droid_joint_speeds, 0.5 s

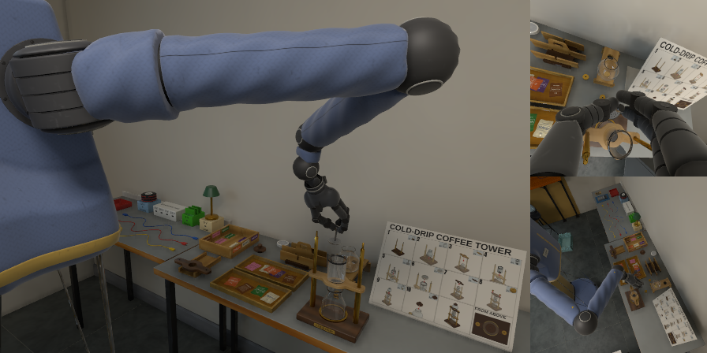R joints 101 45 -122 114 -54 -36 -139, 824 -280 299, 57 -8 -82, 27 -92 28, 0, tips 0 -12 176, 15 5 176, -15 16 179. Torso joints 907. Base. Camera -112 -856 735, 70 67 -25, 70 -71 2

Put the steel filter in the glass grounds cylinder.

[0.13, 0.40, -0.07, 0.36, 0.06, -0.02, -0.28, 1.00, 0.000, 0.000, 0.000, 0.000, 0.000, 0.000, 0.000, 0.000, 0.000, -0.010, 0.000, 0.000, 0.002]
